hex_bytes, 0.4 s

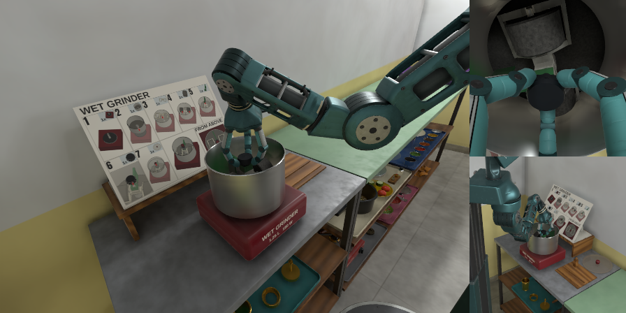R -1 300 519, 1 100 0, -13 0 -99, 33, tips 0 -23 151, 17 10 151, -27 16 152. Base. Camera 514, -6 49 87, 99 12 0

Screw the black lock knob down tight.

82F8188277F681476CE0C800800800800800800800800800800800800
